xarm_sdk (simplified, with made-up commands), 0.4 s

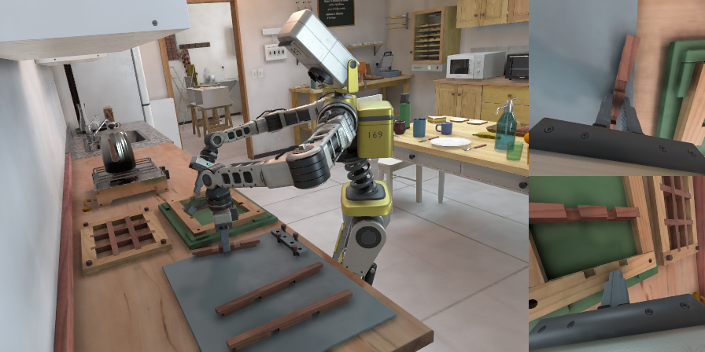R 594 29 52, 27 52 -81, 64 53 55, 0. L 361 407 26, 0 0 -100, 40 -92 0, 16. Base. Camera 4 1318 544, 23 -92 -32, -97 -21 -10
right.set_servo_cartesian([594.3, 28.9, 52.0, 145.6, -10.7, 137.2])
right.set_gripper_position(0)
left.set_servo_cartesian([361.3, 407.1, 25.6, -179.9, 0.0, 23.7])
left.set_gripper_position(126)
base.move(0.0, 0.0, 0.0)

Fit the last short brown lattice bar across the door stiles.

right.set_servo_cartesian([591.2, 25.6, 22.3, 148.7, -11.2, 136.6])
right.set_gripper_position(5)
left.set_servo_cartesian([364.1, 406.7, 33.6, -179.8, 0.2, 23.7])
left.set_gripper_position(2)
base.move(-0.1, 0.0, 0.0)
